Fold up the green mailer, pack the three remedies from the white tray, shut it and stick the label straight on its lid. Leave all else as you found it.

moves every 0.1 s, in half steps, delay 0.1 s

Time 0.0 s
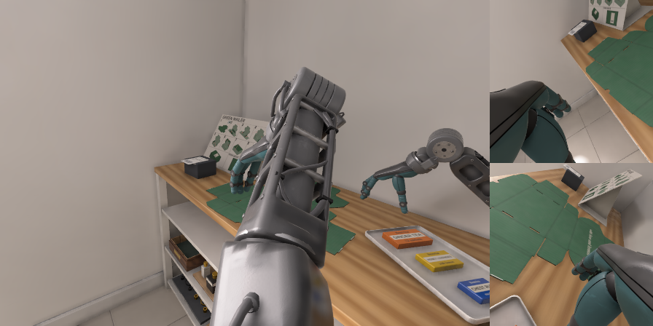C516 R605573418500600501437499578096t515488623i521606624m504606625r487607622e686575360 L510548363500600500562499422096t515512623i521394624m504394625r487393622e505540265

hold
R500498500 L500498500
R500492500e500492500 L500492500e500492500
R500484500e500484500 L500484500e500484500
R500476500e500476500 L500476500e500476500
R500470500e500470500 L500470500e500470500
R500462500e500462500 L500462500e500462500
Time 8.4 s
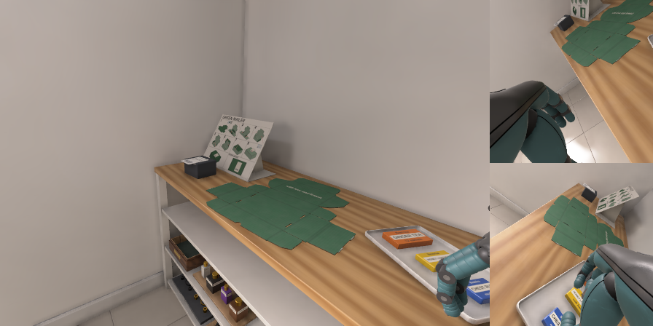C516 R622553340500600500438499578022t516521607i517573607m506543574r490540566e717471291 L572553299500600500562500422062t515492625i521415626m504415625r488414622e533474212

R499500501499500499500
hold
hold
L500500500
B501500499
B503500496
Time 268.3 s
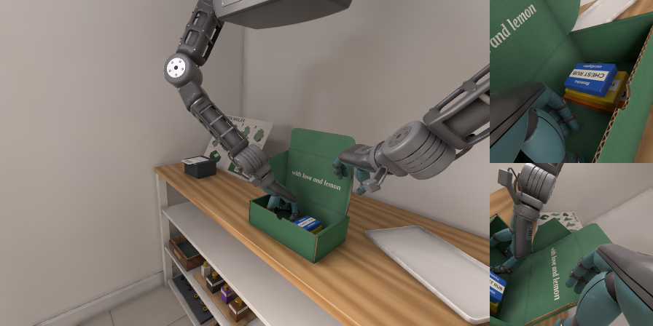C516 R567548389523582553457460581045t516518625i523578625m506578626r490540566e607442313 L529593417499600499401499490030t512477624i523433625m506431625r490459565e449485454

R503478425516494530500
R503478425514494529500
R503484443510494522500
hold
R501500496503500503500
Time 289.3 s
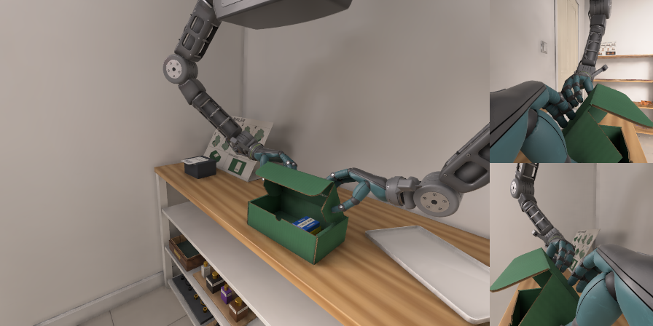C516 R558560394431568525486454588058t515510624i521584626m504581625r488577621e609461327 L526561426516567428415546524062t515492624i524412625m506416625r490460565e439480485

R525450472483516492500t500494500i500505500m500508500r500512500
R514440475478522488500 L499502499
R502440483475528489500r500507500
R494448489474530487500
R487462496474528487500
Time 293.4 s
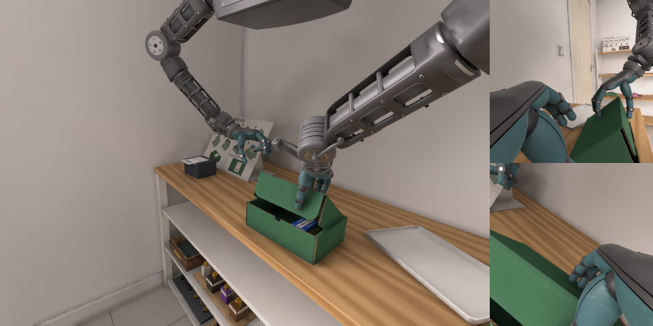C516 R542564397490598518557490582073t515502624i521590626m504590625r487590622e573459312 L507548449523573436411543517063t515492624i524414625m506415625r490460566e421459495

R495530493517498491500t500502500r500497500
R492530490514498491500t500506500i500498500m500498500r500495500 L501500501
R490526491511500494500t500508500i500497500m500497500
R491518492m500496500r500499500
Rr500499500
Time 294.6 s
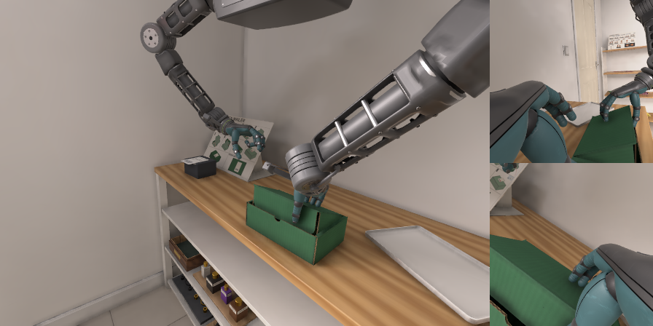C516 R540570395498596527554478581074t516503624i521591625m504593625r487589622e569464315 L503547453525574438411543515063t515492624i524414625m506415625r490460566e417453495

R486500495479496500500t499490500i500509500m500508500r500509499
R486498495479496500500t499489499i500509500m501510500r500515499
R487500496476496503500i500506500m501510500r500510500
R490506493475498507500i500503499m501507500
R491514492477498511500t500499500i501501499
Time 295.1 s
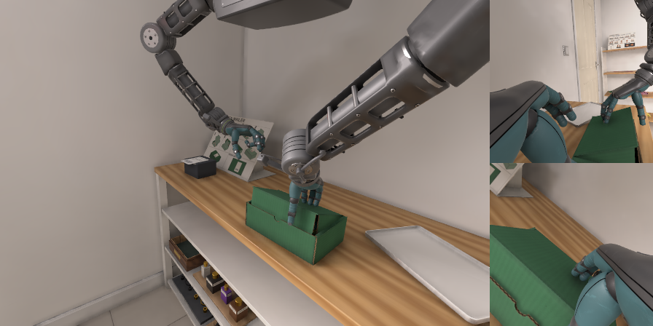C516 R537570393499599510552492585096t515491624i520605624m504607625r487605621e564462313 L503547452525574438411543515063t515492624i524414625m506415625r490460566e417453495

R493518493482498511500
R494518495i501501499m500498500
R496516496493500505500i501502499m501496501
R497514497i500502499m501494502
R497514497m501492502
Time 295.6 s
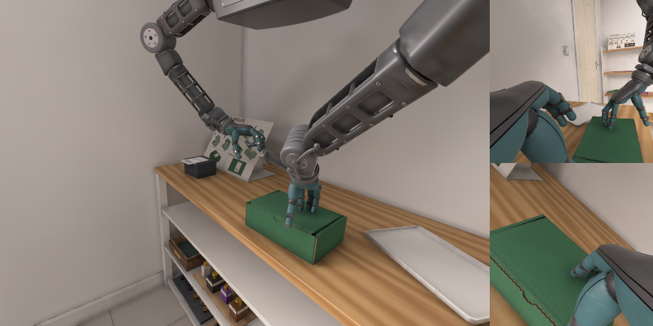C516 R536573392493600498552505585096t515490624i521602625m504613624r487605621e562462314 L503547453525574438411543515063t515492624i524414625m506415625r490460566e417453495

R497512497i500502499m501491502
Ri500503499m501490502
Rm501489503
Rm501489503
Rm501488503
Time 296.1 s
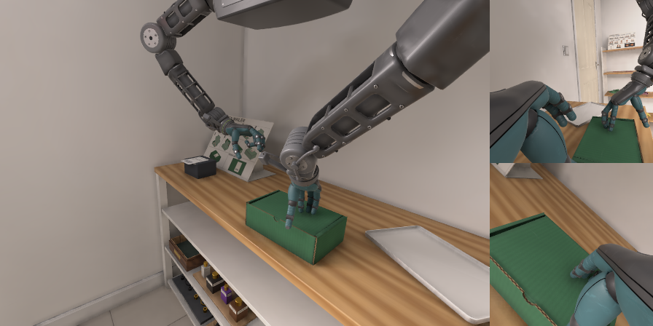C516 R536574392494600499552504585096t515490624i521600626m504611624r487605621e562463314 L503547453525574438411543515063t515492624i524414625m506415625r490460566e417453495

R495504493m501487503 Lt500494500i500506500m500506500
R495486493m501487503 Lt500488500i500512500m500512500
R498462493496498504500m501487502 Lt500488500i500512500m500512500
R511440497502492504500m500497500 Lt500489500i500512500m500512500
R527428497507484504500m499504499 Lt500492500i500505500m500505500
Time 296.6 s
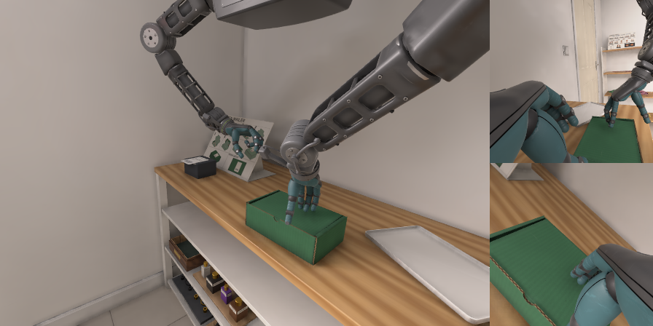C516 R536569391492600497551506586094t515490624i521601626m505597627r487605621e563461313 L503547453525574438411543515039t515481625i524426626m506427625r490460566e417453495

R541430494514476505500m499506499e604456478 Lt500497500i500505500m500504500
R548436492517470505500m499505499 Li500501500m500501500
R556440491519468506500 Lt500496499i499504499m500503499
R553440492520466507500 Lt500499500i500501500m500501500
R555442493520466507500 Lt500496499i500502499m500502499
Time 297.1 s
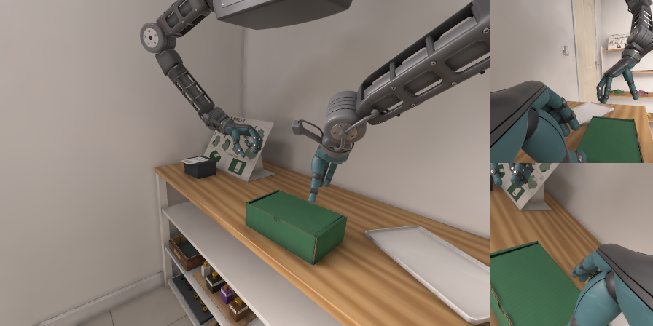C516 R546552390487599508530497595096t515490624i521601626m504603625r487605621e586449308 L503546453525574438411543515026t515474624i523433625m506433625r490460566e417453495

R555442493519468506500 Lt500500501i500499500m500500501
R555442493519468506500 Lt500500501
R555442493519468506500 Lt500501500m500499500
R555442493519466506500
R549446493517468508500
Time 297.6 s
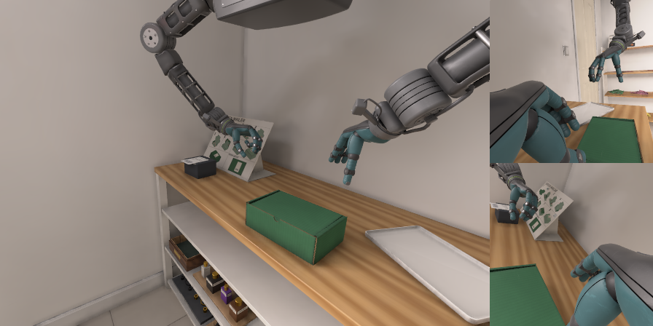C516 R560537389479596519503481598096t515490624i521601626m504604625r487605621e612431312 L503547453525574438411543515026t515474625i523433625m506433625r490460566e417453495

R531464496512480505500
R511486497
R499498499501500501500
hold
hold
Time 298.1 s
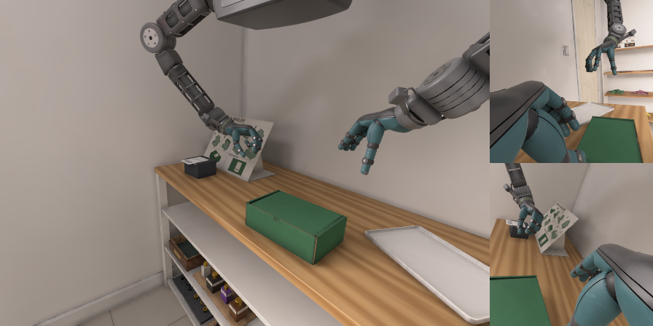C516 R565531388473594522491475596096t515490624i521601626m504604625r487605621e622421319 L503547453525574438411543515026t515474624i523433625m506432625r490460566e417453495

hold
hold
L496502496500498503500
L488508489500498508500
L481514480502498515500
L473520473503498521500
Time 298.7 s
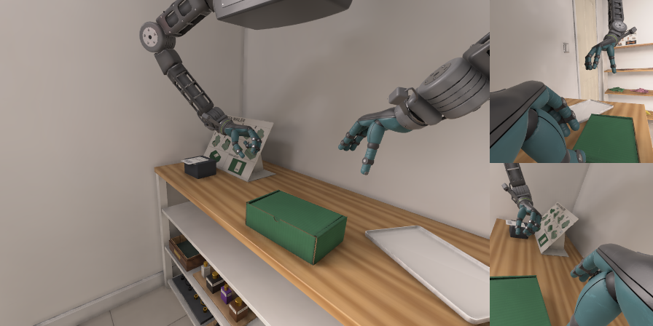C516 R565531388473594522491475596096t515490624i521601626m504604625r487605621e622421319 L501548451523575438409539515026t515474624i523433625m506432625r490460566e417452495

L466522466504498525500
L455524460506496529500
L447526457507494534500
L437524454508492536500
L434518454510490536500
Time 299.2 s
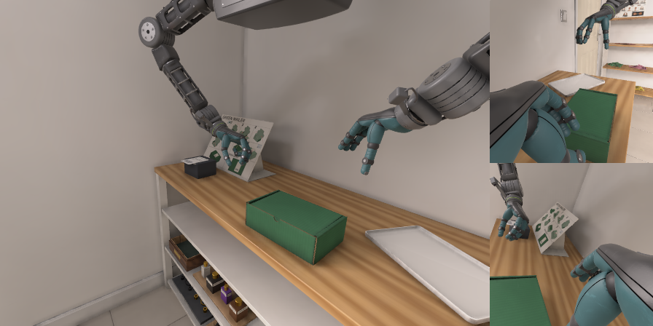C516 R565531388473594522491475596096t515490624i521601626m504604625r487605621e622421319 L490554442505581442402515512026t515474624i523433625m506432625r490460566e416449496

L428512454513488536500
L424506461516484536500
L424506483522480533500e497474519
L430510518526476528500e501474528
L445514558531472520500e509478538
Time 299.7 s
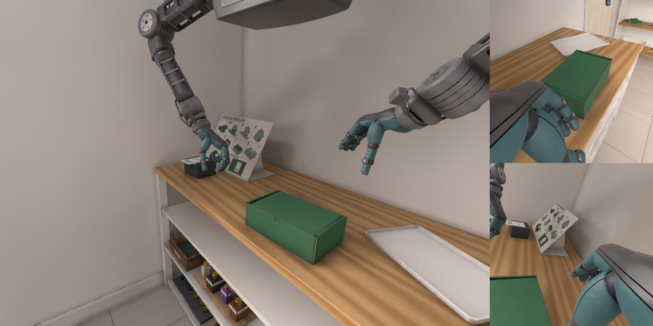C516 R565531388473594522491475596096t515490624i521601626m504604625r487605621e622421319 L471556434487587453401485499026t515474624i523433625m506432625r490460566e414443500

L456514587533468508500e512476546
L462506608537466498500e515474549
L461498627541468491500e517470550
L461488639543474488500e518466549
L465476641543478482500e519464547
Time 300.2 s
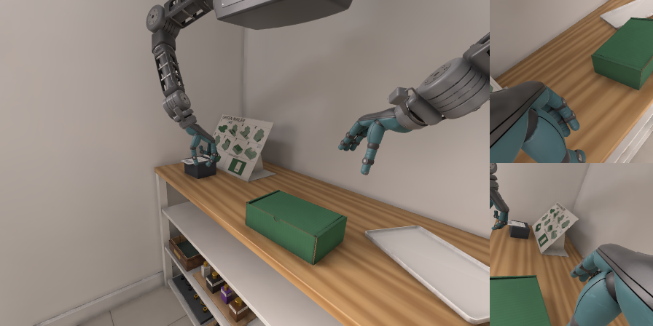C516 R565531388473594522491475596096t515490624i521601626m504604625r487605621e622421319 L460558460495598479406488468026t515474624i523433625m506432625r490460566e417437511

L472464633539482478500e521466543
L479454621534486474500e521466540
L487446607528490472500
L491442591524492470500
L494442575520494472500
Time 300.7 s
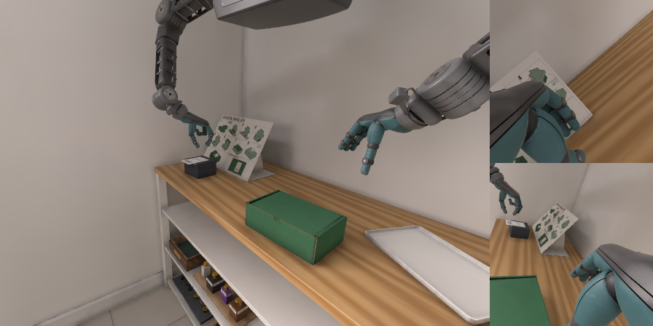C516 R565531388473594522492475596096t515490624i521601626m504604625r487605621e622421318 L456547492516598508412518457026t515474624i523433625m506432625r490460566e423428522

L498446562516496474500
L498452550512498478500
L499460537509500481500
L500470524505500486500
L501482514502500491500
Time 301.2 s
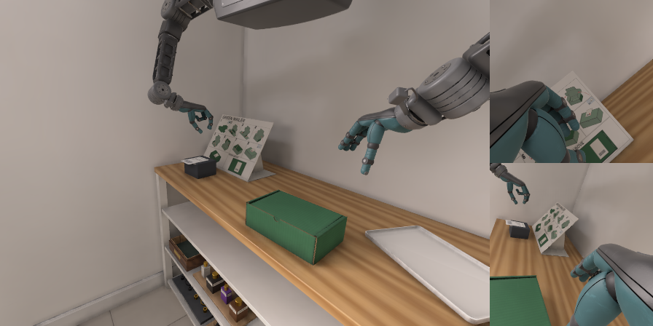C516 R565531388473594522491475596096t515490624i521601626m504604625r487605621e622421318 L456535505535592519418540458026t515474624i523433625m506432625r490460566e426422527

L502492507501500496500
L500498503
hold
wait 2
Rt502501501i500504499
Rt525515502i501508497m500506499r500501500
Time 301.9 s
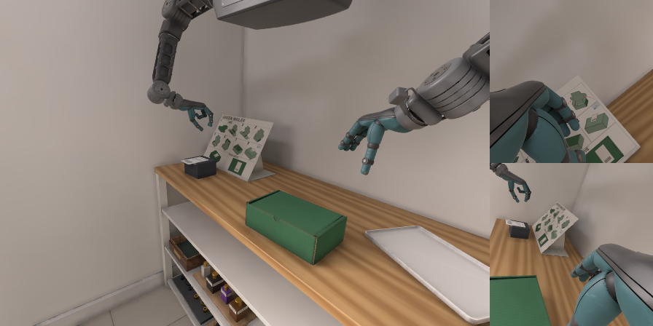C516 R565531388473594522491475596096t515490624i521601626m504604625r487605621e622421319 L456533507538591519420542458026t515474624i523433625m506432625r490460566e427421528

Rt552545493i503524488m500522495r499511497
Rt556573473i505535477m501532491r497526488
Rt526586456i505531476m501537481r496531482
Rt488571458m501521487r497523485
Ri501506493m500511491r498512490
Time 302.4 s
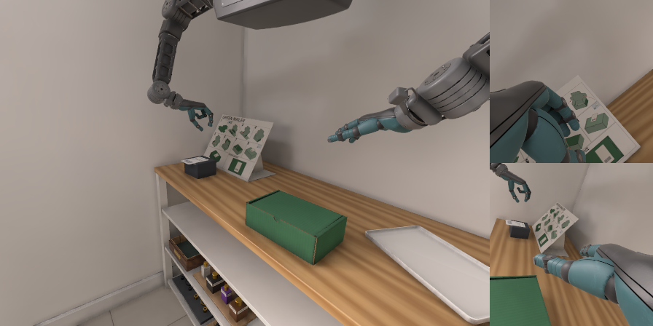C516 R565531388473594522492475596050t579576590i526640601m504643611r484634607e622421319 L456533507538591519420542458026t515474624i523433625m506432625r490460566e427421528

Rt489513492i499500500m500505496
Rt497498503i494483516m499488509r500497502
Rt495483510i490452529m499438518r502462519
Rt485470512i492423525m501403490r505415505
Rt474459504i496430510m502418461r506411468
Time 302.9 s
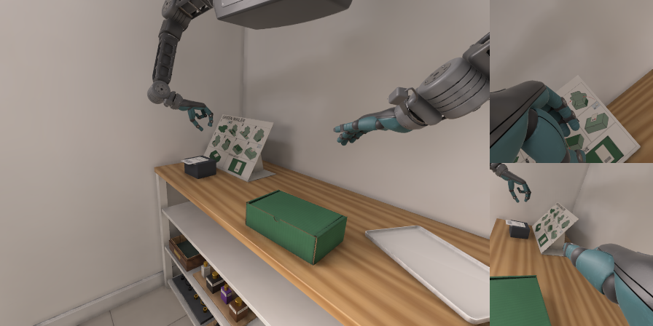C516 R565531388473594522491475596002t555591585i518610622m505605625r484616617e622421319 L456533507538591519420542458026t515474624i523433625m506432625r490460566e427421528

Rt470460496i500454498m499460454r505445451
Rt478473493m500489476r502483465
Rt489489495r501497488
Rt497496497m501500495r501499493
R500502500t498498498r500501495 L500502500
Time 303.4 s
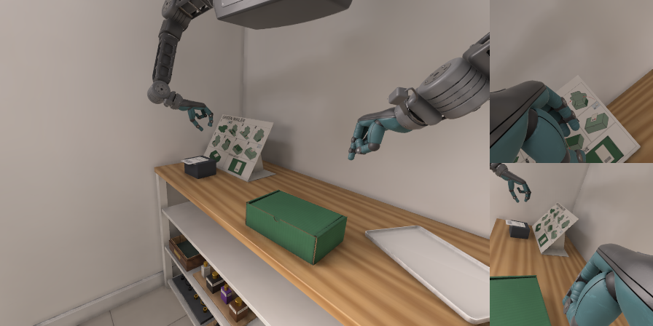C516 R565531388473594522491475596000t523546582i517549625m506544578r490539570e622421318 L456533507538591519420542458026t515474624i523433625m506432625r490460566e427421528

R500512500i500498499e500512500 L500512500e500512500
R500528500i500499500e500528500 L500528500e501528501
R501544501e500544500 L500544500e500544500
R500554500e496552496 L500554500e497552497
R500556500e493556496 L499556499e495554493
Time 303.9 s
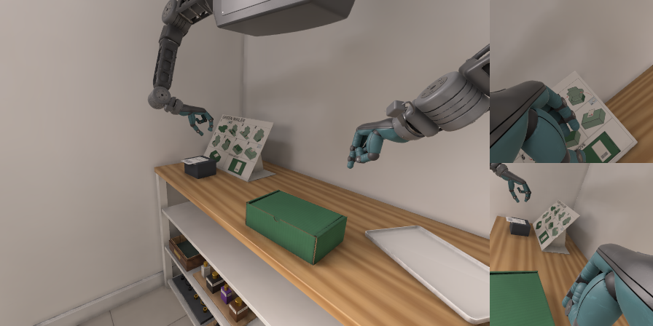C516 R565537388473594522491475596000t521544580i517548625m507544574r490541566e622426318 L456540507538591519420542458026t515474624i523433625m506432625r490460566e427426528

R499550499e497550497 L501550499e497548497
R501546501e500546500 L500546500e500546500
R500544500e501546501 L500546500e501546501
R500546500e500546500 L500546500e501546501
R500544500e501544501 L500544500e501544501
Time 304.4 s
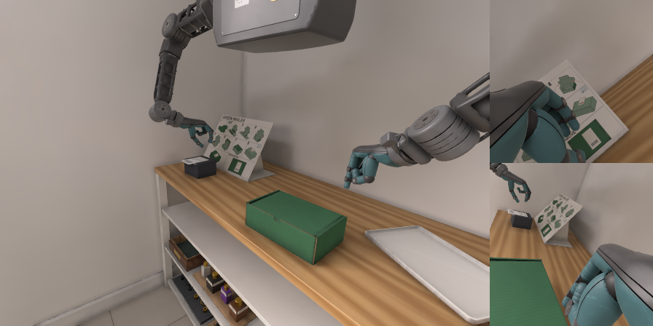C516 R565550388473594522491475596000t521544580i517548625m507544574r490541566e621439318 L456552507538591519420542458026t515474624i523433625m506432625r490460566e426439527

R500542500e503542503 L500540500e503542503
R500532500e510534507 L500532500e506536508
R500516500 L500518500
R500504500
hold
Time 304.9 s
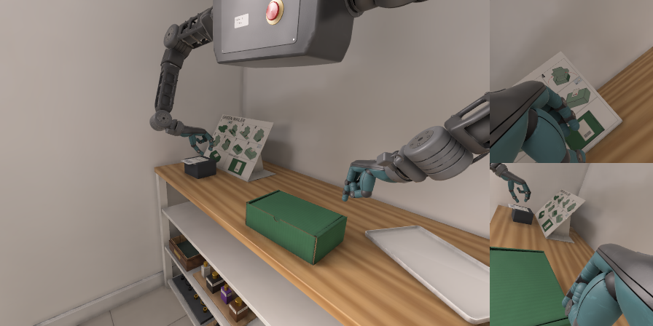C516 R565557388473594522491475596000t521544580i517548625m507544574r490541566e622448319 L456560507538591519420542458026t515474624i523433625m506432625r490460566e427448528

hold
hold
hold
B500507507
B501521520
L497498503 B503538537
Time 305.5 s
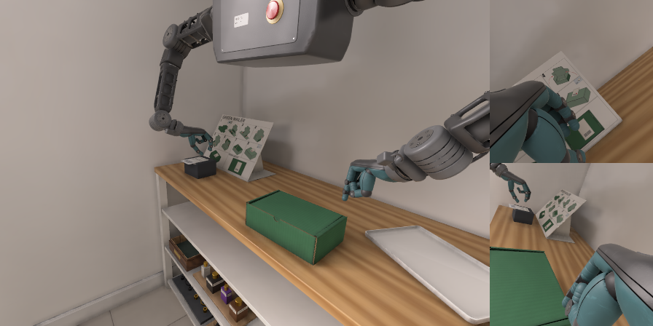C516 R565557389473594522490475596000t521544580i517548625m507544574r490541566e622448319 L455560507538591520420542457026t515474624i523433625m506432625r490460566e426448528

B505550550
B506556556
B508554554
B509545545
B507530530
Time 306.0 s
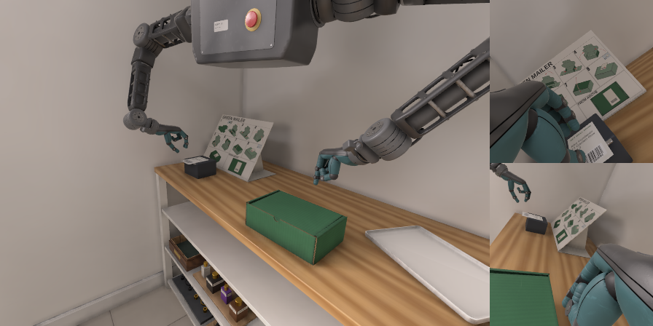C516 R553558418470594517474475593000t521544580i517548625m507544574r490541566e622448355 L424560515533591526428542444026t515474624i523433625m506432625r490460566e395448530

B503513513
hold
hold
hold
hold
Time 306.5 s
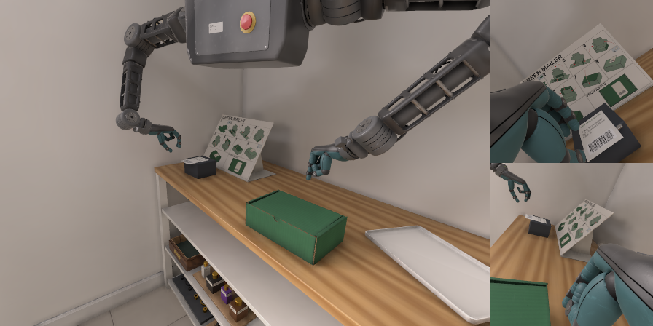C516 R551557423469594516471475592000t521544580i517548625m507544574r490541566e621448368 L419560516533591527431542442026t515474624i523433625m506432625r490460566e386448530

hold
L501504499501500499500
L507520498509498490500
L514538494519494479500
L519550490524492473500
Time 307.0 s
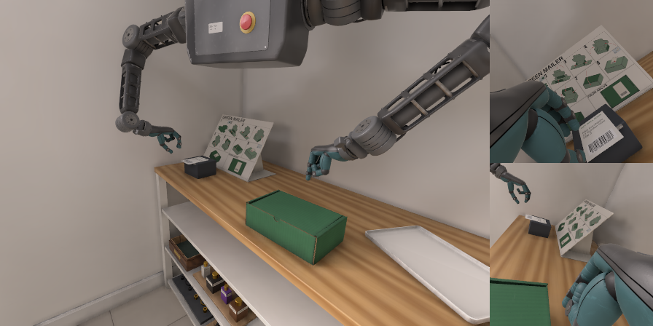C516 R550558424469594516471475592000t521544580i517548625m507544574r490541566e621448368 L420562516536588531433548443026t515474624i523433625m506432625r490460566e385450528

L519550490524492473500
L524550497524492473500
L526550501524494473500
L527542508519496479500
L526530518512498487500
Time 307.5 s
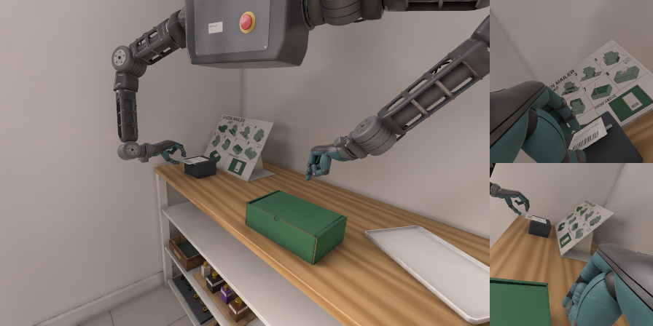C516 R550558423469594516471475592000t521544580i517548625m507544574r490541566e621448368 L426574515553569550451573452026t515474624i523433625m506432625r490460566e382472508

L524514524507498495500
L520506523
L517498518500500500500
L514492515
L510488509
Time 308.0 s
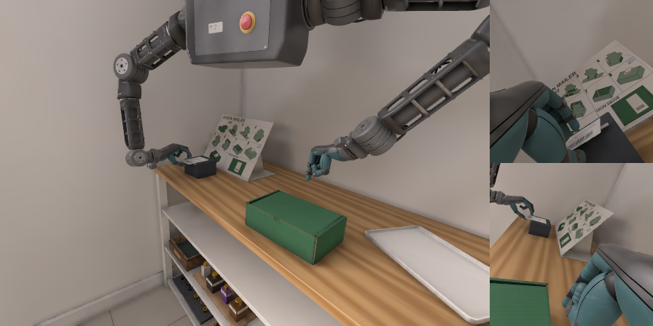C516 R550558423469594516471475592000t521544580i517548625m507544574r490541566e621448368 L431576521555564553454577455026t515474624i523433625m506432625r490460566e385479505

L506484505
L503484503
L503484503
L501490501
hold
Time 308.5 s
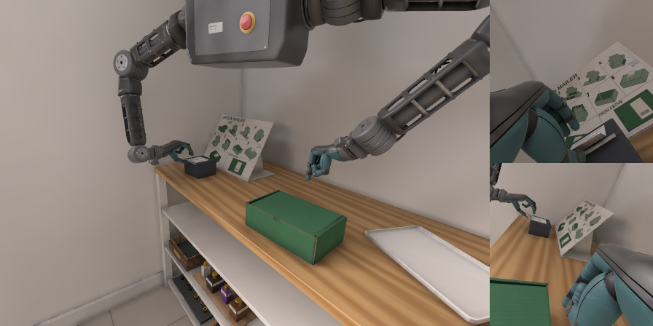C516 R550558423469594516471475592000t521544580i517548625m507544574r490541566e621448368 L433572522555564553454576455026t515474624i523433625m506432625r490460566e384476507

hold
L500500500
hold
L499502499t500495500i500504500m500504500
L497506497
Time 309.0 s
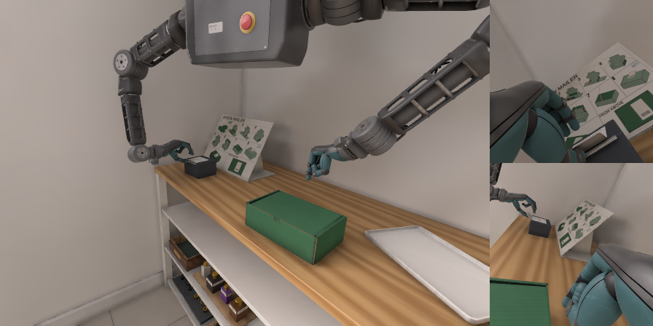C516 R550558423469594516471475592000t521544580i517548625m507544574r490541566e621448368 L433572522555564553454577455026t515474624i523433625m506433625r490460566e384475508

L496508496i500504500m500504500
L496506496t500496500i500504500m500504500
L496506496i500504500m500504500
L497506497t500496500i500504500m500504500
L497506497t500496500i500504500m500504500
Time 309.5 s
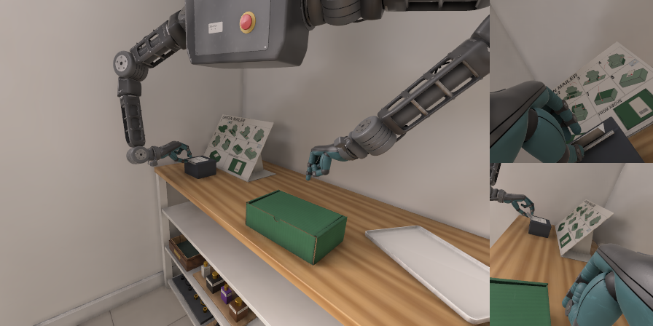C516 R550558423469594516471475592000t521544580i517548625m507544574r490541566e621448368 L432574521555564553454577455012t515467624i523440625m506440625r490460566e384477507

L497504497t500496500i500504500m500504500
L497504497t500496500i500504500m500504500
Lt500496500i500504500m500504500
Lt500496500i500505500m500505500
Lt500496500i500504500m500504500
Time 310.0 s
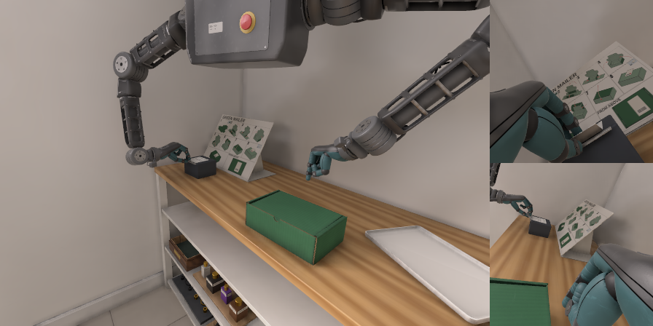C516 R550558423469594516471475592000t521544580i517548625m507544574r490541566e621448368 L431575520555564553454577455000t515461624i524446625m506446625r490460566e384478506

L501496501t500497499i500502499m500501499
L503490503t501488495i498505497m500504497r500500498
L506482505t502481492i498508496m499508495r500500497
L504478504t502480491i498509496m499509495r500500497
L506476505t502481492i498510496r500500497
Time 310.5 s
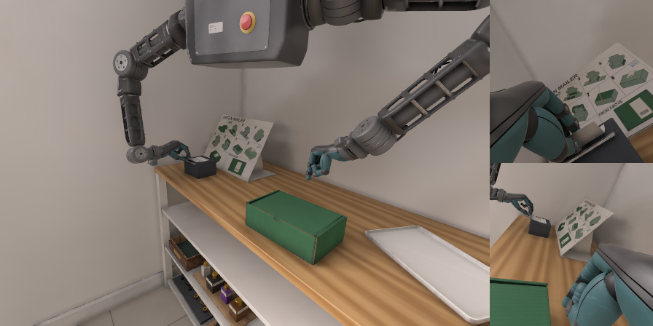C516 R550558423469594516471475592000t521544580i517548625m507544574r490541566e621448368 L432572521555564553454576455000t515459624i524447625m506447625r490459563e384476507

L509474508r500500497
L509468508r500500497
L507462507r500499497
L503458503r500499497
L501452501
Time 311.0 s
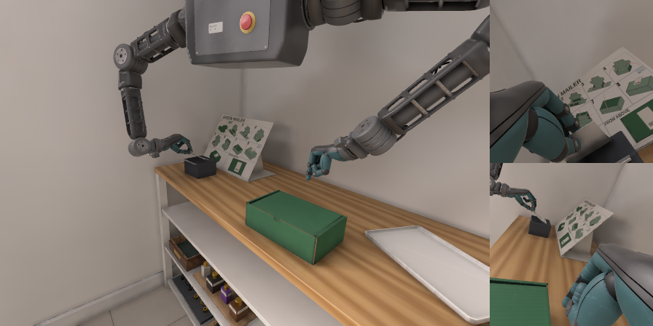C516 R550557423469594516471475592000t521544580i517548625m507544574r490541566e621448368 L434565523555565553454576455000t515458623i524448625m506448624r490459559e382470512

L500446500r500499498
L500438500
L500434500
L500430500
L500446500
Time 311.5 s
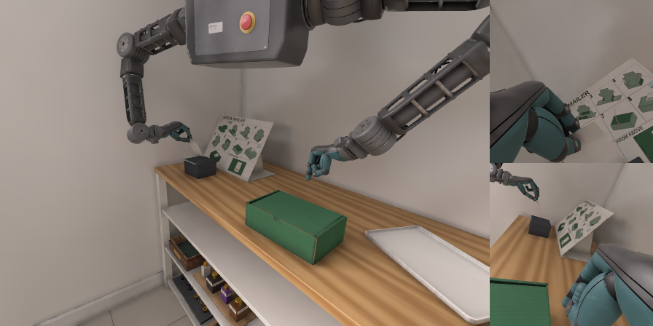C516 R550558423469594516471475592000t521544580i517548625m507544574r490541566e621448368 L434550523555565553454576455000t515458623i524448625m506448624r490458556e382459521

L500472500
hold
hold
L500500500
B500498500
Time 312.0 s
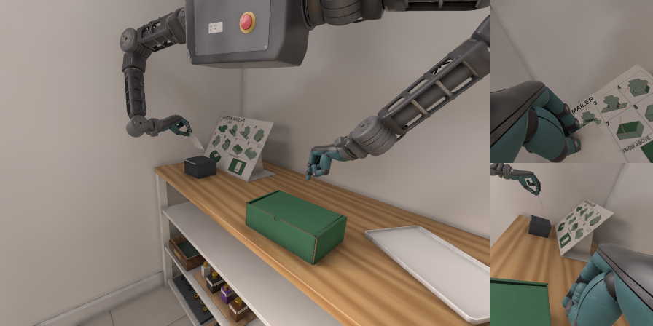C516 R550558423469594516471475592000t521544580i517548625m507544574r490541566e621448368 L434544523555564553454576455000t515458623i524448625m506448624r490458556e384453525

B497490500
B493476500
B489462500
B487455500
B487458500
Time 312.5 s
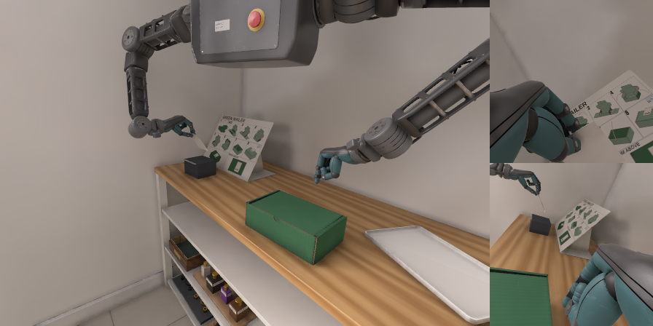C516 R557558415469594516471475592000t521544580i517548625m507544574r490541566e627448361 L441544515555564553454577455000t515458623i524448625m506448624r490458556e389453519

B491471500
hold
hold
hold
hold
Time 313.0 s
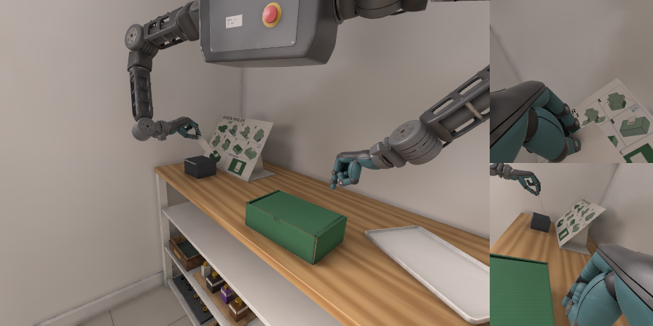C516 R563558407469594516471475592000t521544580i517548625m507544574r490541566e635448351 L447544507555564554454577455000t515458623i524448625m506448624r490458556e397454509

hold
hold
R500500494500502500500 L528502466
R501500487500504500500 L557504430
R502500480500506500500 L576504407
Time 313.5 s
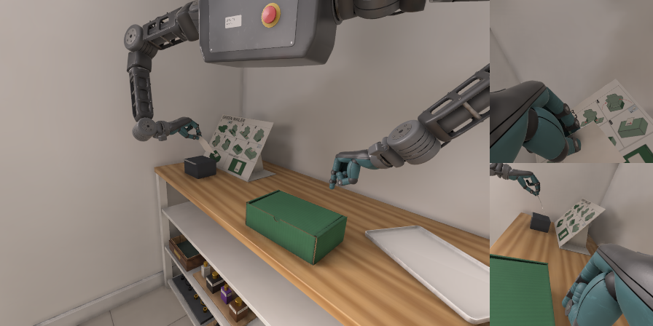C516 R563558407469594516472475592000t521544580i517548625m507544574r490541566e634448352 L450545503555564553454576455000t515458623i524448625m506448624r490458556e396454508

R502500483500506500500 L576504410
R502500486500506500500 L575504411499500499500
R502500483 L575504411
R502500483500504500500 L575504411
R501500484500506500500 L575504411
